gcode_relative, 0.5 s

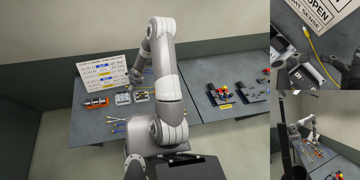R 546 91 45, 11 10 -99, 76 -65 2, 27, tips 0 -26 158, 30 122 159, 0 24 160, -30 125 157. Base. Head -7 62. Camera 4 148 979, 47 -6 -88, -13 -99 0

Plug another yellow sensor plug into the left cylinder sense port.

G91 G1 X0.9 Y-2.0 Z-31.0
